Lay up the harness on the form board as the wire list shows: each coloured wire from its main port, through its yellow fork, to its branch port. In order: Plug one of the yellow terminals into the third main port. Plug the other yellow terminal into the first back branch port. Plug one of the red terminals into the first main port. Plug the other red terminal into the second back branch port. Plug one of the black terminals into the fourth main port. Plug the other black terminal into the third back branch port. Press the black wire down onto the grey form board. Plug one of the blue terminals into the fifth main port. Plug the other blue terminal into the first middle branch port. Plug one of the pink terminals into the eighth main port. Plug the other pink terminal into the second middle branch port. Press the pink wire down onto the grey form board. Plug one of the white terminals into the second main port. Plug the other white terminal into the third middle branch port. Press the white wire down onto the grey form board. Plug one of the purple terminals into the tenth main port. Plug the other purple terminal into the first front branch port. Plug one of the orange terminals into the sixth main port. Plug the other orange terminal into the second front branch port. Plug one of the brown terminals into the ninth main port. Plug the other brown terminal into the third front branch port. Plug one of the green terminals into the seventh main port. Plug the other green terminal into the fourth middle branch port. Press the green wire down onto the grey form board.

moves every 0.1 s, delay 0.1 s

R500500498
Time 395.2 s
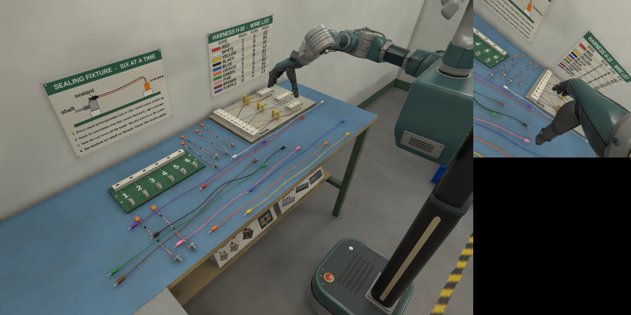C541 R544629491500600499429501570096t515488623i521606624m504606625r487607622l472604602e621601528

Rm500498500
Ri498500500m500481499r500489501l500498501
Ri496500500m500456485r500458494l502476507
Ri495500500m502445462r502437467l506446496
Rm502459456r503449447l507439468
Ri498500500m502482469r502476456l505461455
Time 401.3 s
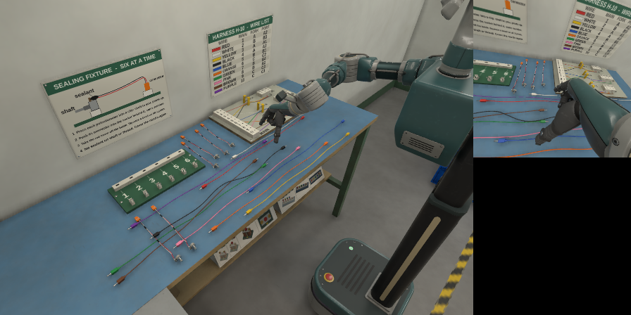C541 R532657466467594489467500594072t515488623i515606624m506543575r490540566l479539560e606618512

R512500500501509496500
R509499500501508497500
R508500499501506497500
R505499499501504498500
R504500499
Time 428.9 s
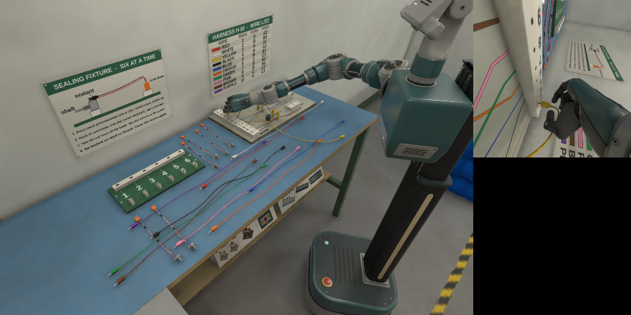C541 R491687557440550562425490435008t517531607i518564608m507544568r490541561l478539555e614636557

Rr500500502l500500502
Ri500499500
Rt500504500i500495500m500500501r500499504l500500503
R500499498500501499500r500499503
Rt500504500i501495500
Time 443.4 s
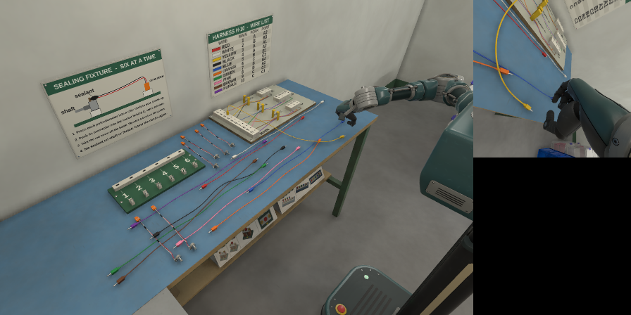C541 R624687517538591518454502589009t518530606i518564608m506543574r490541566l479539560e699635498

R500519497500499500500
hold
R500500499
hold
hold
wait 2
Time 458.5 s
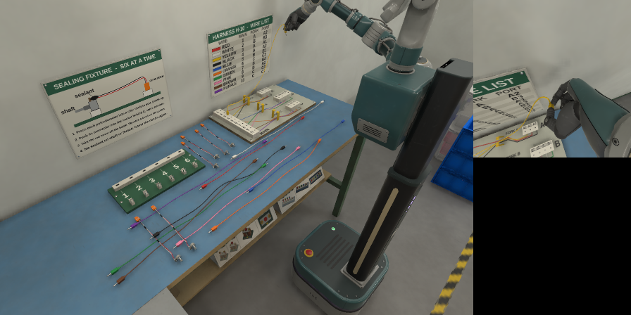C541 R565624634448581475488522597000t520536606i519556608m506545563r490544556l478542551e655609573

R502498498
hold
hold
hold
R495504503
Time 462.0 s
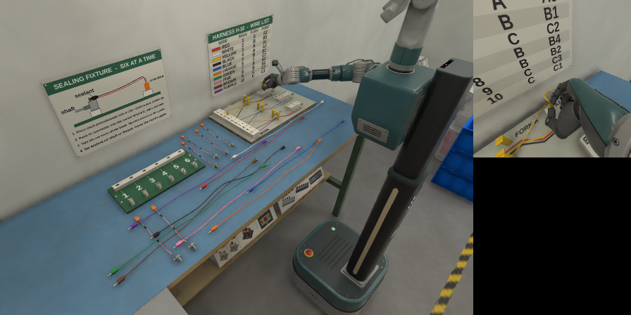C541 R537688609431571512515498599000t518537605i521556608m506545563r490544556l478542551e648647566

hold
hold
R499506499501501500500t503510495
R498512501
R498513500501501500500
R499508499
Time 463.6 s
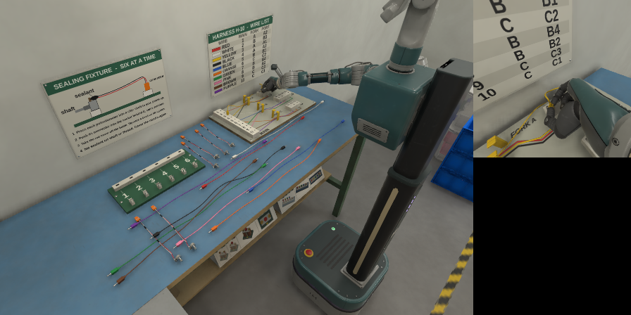C541 R537692610431571514517496599000t520536606i519556608m506545563r490544556l478542551e647650565

R500499499
R500499500t502522485
hold
R500499500t502520487i505481487r500500499
R500499500500500500500t501515490i503485490m500500499l500500499
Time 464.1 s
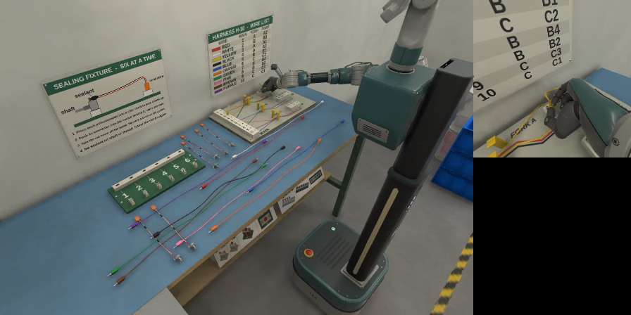C541 R537692610431571514516497599000t520536606i518557609m506545563r490544556l478542551e647650565

Rt500511493i502489493r500500498
Rt500510494i502490494r500500499
hold
Rr500500501l501500501
R500500499
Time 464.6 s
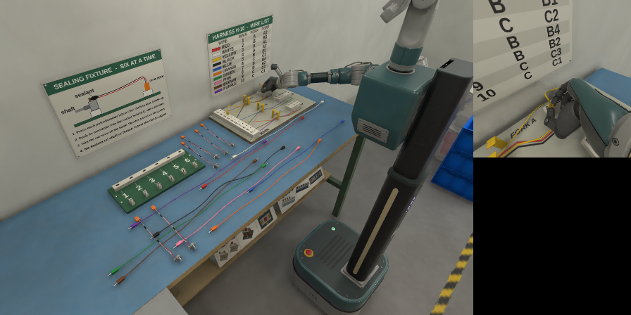C541 R537692610431571514516497599000t519536606i518556608m506545562r490544555l478542550e647650565

R500502498
R500505497
R501508497t500512494i502489493m500500501
R501510497t501514492i503486491
R500511497t501517490i504484489
R500512497t501519488i504482488
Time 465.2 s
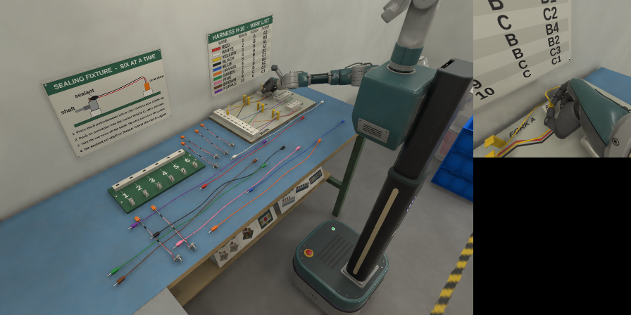C541 R537694610431571514517496599000t520536606i518556608m506545563r490544556l478542551e647651564

Rt501521486i504480486
Rt501522485i505479485
hold
hold
R500504498t501515491i503485491
R500500498t500504498i501496498e501496502
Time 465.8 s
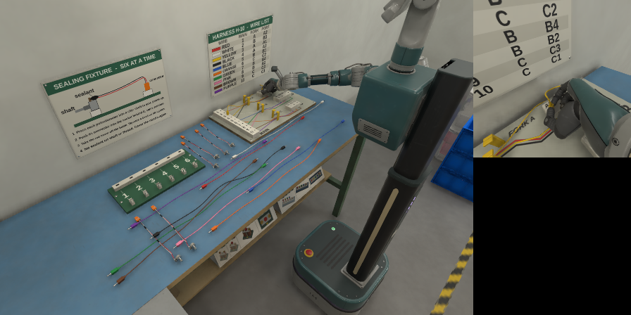C541 R537695610431571514516496599000t520536606i519557608m506545563r490544556l478542551e647651564

Rt500499500i500501500
R501498498t500498500
R505492497t500497500i500503500
R509484497t500497500i500503500
R512479496t500497500i500504500
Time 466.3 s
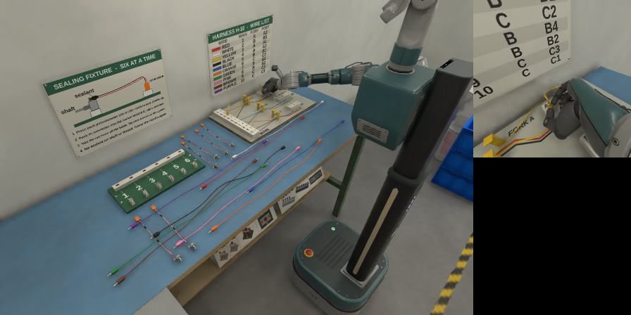C541 R539692609431571514517497599005t520533606i519559608m506545563r490544556l478542551e649649565

R511480497t499499500i499504500m500499505r500499502l500499501
R507487497m500499506r500498506l501498505
Rt498500501m500500506r500498504l500498504
Rm500500506r500498506l501498506
Rm500499505r500499505l500499504
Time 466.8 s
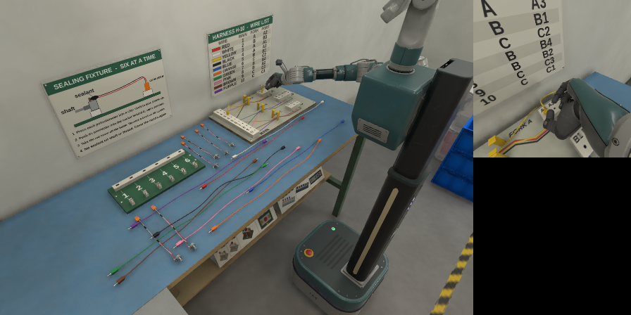C541 R542687609431571514517497599008t518531606i518563608m506544570r490541561l478540555e653647567

Rm500499504r500499505l501499504
R501492498t500499500r500500502l500500502
R502478497r500500501e503488505
R502462492500499500500i500501500
R502451483500498499500m500500501
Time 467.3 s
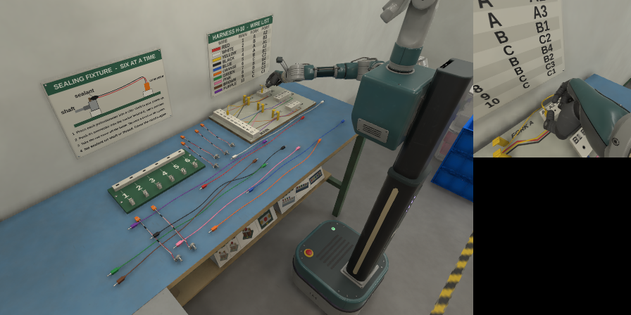C541 R543679608431571514516497599008t518531607i518564608m506543574r490540566l479539559e654643568

R499456468500496497500
R495473452501493494500e494487504
R491491441501491492500
R490498436501491492500
R489501435500491492500
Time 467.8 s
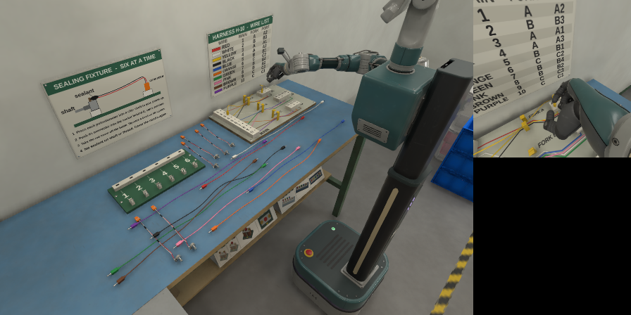C541 R540667585437577507504495600009t518531607i518564608m506543574r490540566l479539559e650639569

R490501436500490492500e475500497
R490501436501490492500e472498496
R490500436501490492500e468499494
R490501435500490492500e464501491
R490501436500491492500e462501489
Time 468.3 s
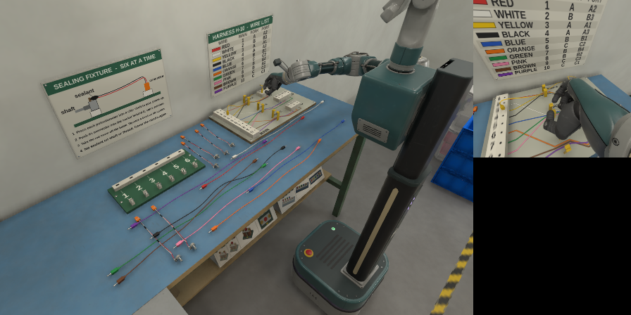C541 R535668553448585497487495599009t518531607i518564608m506543574r490540566l479539559e635639567

R490500436501491492500e459500486
R490500436501490492500e457500482
R490501435501490492500e456500479
R490501435500490492500e456499476
R490501436500491492500e456499472
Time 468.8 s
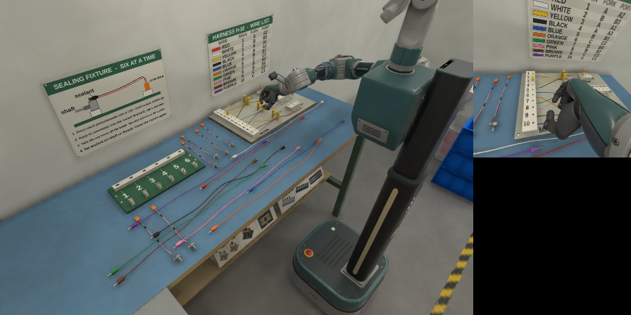C541 R530669521461592491470497595009t518531607i518564608m506543574r490540566l479539559e613639558

R490500436500491492500e456497468
R491500439501491492500e458482471
R492501445501491493500e462467475
R495500461500494495500e473466483
R498500480500497497500
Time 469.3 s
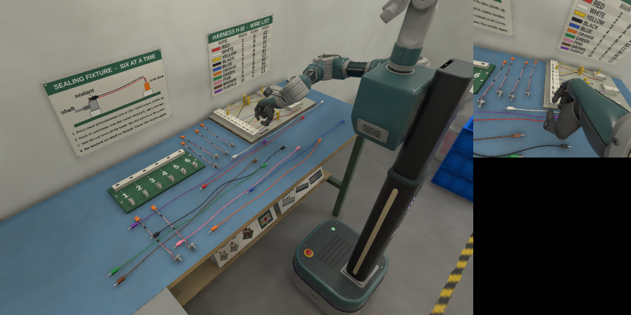C541 R525669493474596487457500590009t518530607i518564608m506543574r490540566l479539559e593629545

hold
hold
hold
hold
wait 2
R501501499
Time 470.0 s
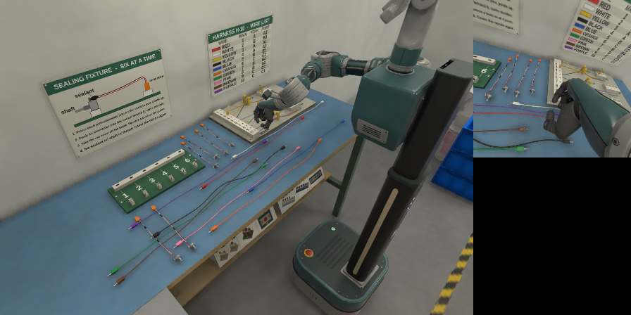C541 R525669492475596487456501590009t518530607i518564608m506543574r490540566l479539559e592628544

hold
hold
hold
B502503504
B509511517
R499500499 B520523534
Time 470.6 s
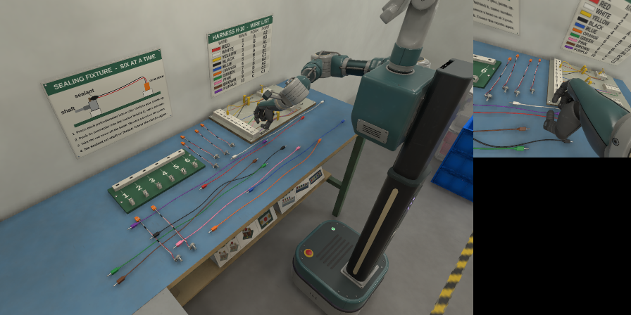C541 R525669491475596487456501590009t518530607i518564608m506543574r490540566l479539559e589628543

B530535551
B537544563
B539548569
B538547567
B534541559
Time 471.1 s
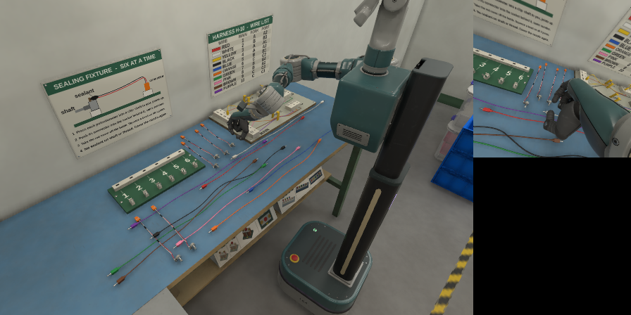C541 R492670467479596482439501579009t518531607i518564608m506543574r490540566l479539559e544628529

B526531546
B516519529
B506507512
hold
hold
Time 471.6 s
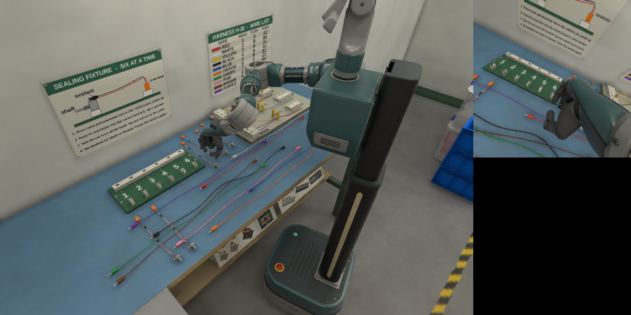C541 R477669448481596480430501571009t518531607i518564608m506543574r490540566l479539559e524628520

hold
hold
hold
hold
hold
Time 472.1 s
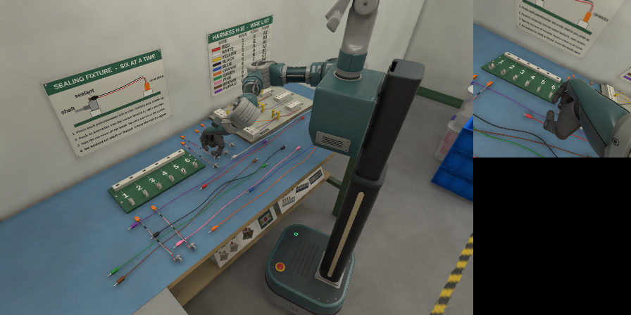C541 R477669450481596480430501572009t518530607i518564608m506543574r490540566l479539559e525628520

R502512500
R502526500
R502541500
R503547500501500500500e509535499
R503545500e510534499
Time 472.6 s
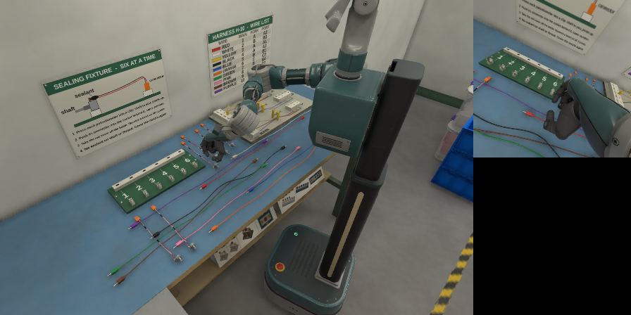C541 R478681450481596480430501572009t518530607i518564608m506543574r490540566l479539559e527637520

R503535500
R502519500
hold
hold
hold
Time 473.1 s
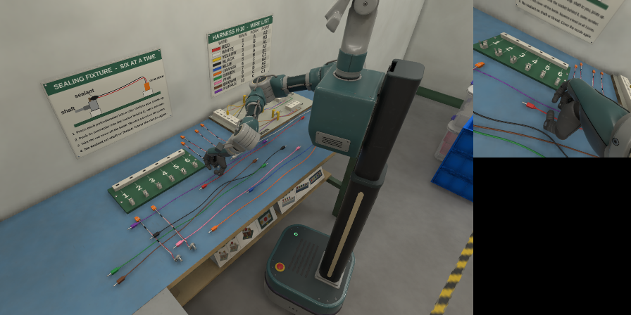C541 R479693450481596481430501572009t518530607i518564608m506543574r490540566l479539559e529643520

hold
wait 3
R494504493e500508492
R487508486501500500500e501518482
R482512480e502526474
R481512479501500499500e500521472
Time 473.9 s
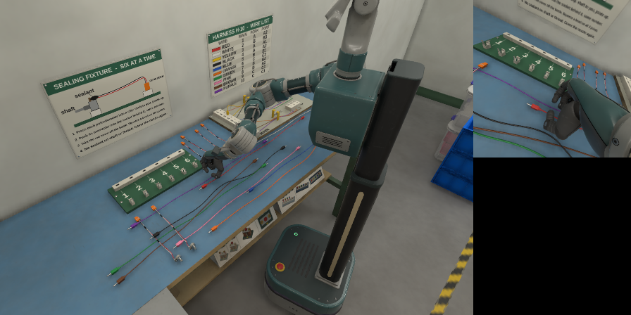C541 R474696446481596481430500572009t518530607i518564608m506543574r490540566l479539559e529649514

R480513478501500499500
R480513479e498510471
R483515481501500500500e502514473
R487516485501500500500
R493515491
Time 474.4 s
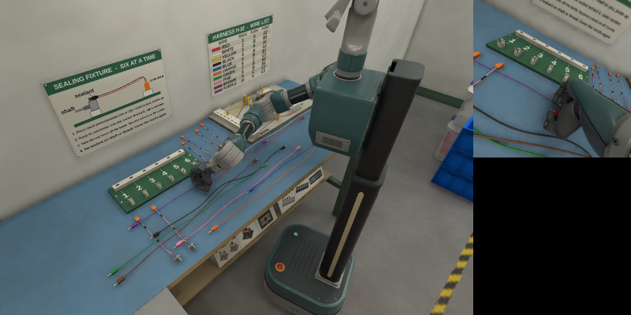C541 R465704436483597483430501571009t518530607i518564608m506543574r490540566l479539559e529656500

R498512497
R501507500
hold
Rt499499500
hold
Rt499499501i499499500
R502501502499500501500
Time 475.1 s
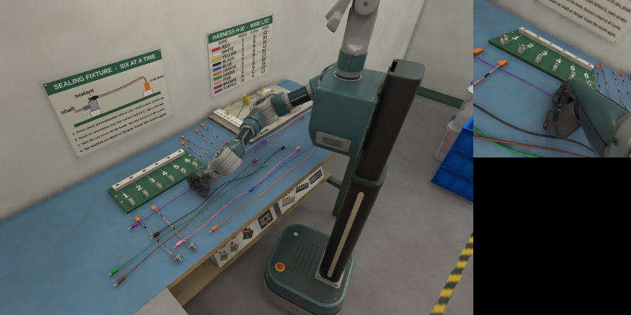C541 R464706435483597483430500571009t518530606i518564607m506543574r490540566l479539559e529657498

R504500506497500502500
R508499511495500504500
R512499514493500507500
R515499515492500508500e521520528
R516499514491501508500e524522526
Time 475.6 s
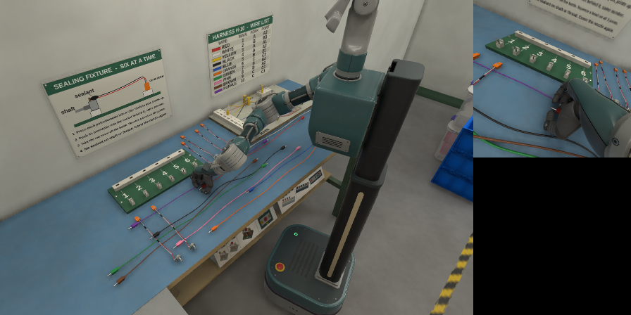C541 R468706440475593475430500571009t517530607i518563608m507543574r490540566l479539559e534661508

R513500511493501506500i499500501e519516520
hold
R501501501t500505499i500495500
R500502500500500500500i501494500
hold
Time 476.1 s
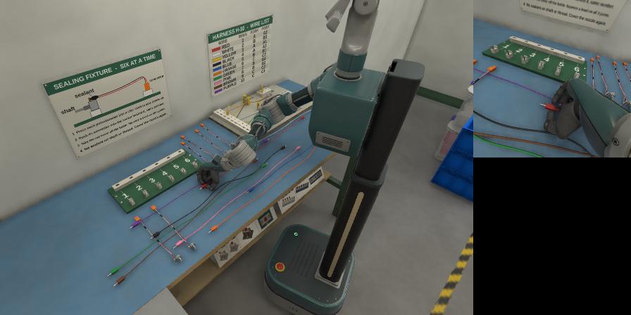C541 R470706443469590469430501572004t517533606i518560608m507543574r490540566l479539559e539665513

Ri501494499
Rt500501500i500494499
Ri500497500
Rt501507496i502492495m500500498r500500499l500500499
Rt503516491i504484489m500500497r500500497l501500497
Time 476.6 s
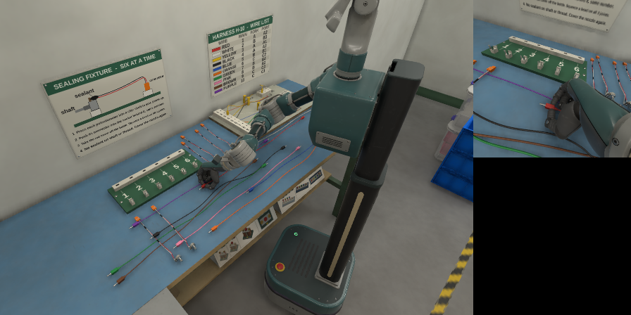C541 R471706443469590469430501572000t517535606i519556608m507543574r490540566l478539559e540665513

Rt503522486i505478484m500500497
Rt503518489i504481487m500500497r500500497l501501497
Rt502518489m500500497r500500497l501500498
R500499499t503522486i505478484m500500497l500500498
R500489499t503523485i505478483m500500497r500500497l500500498
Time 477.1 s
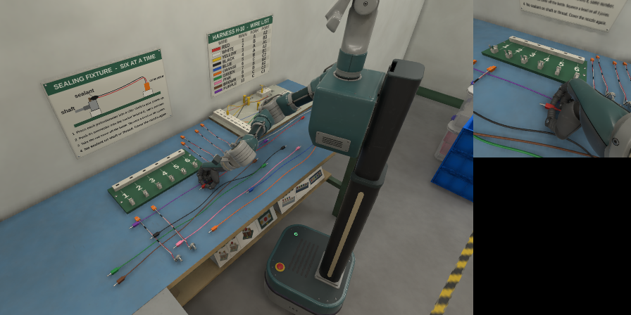C541 R471706443469590469430501572000t517535606i519556609m507543569r490540561l479539555e539665513

R500477500i505477483m500500497l500500498
R501466504501499500500t503520488i504480486m500500497r500501497l500501498
R502462511502498500500t502515491i503484489m500500497l500501498e492482512
R503459524505495499500t502511494i502488492m500500497r499501497l500501498e494476524
R504458536508492498500e498471534
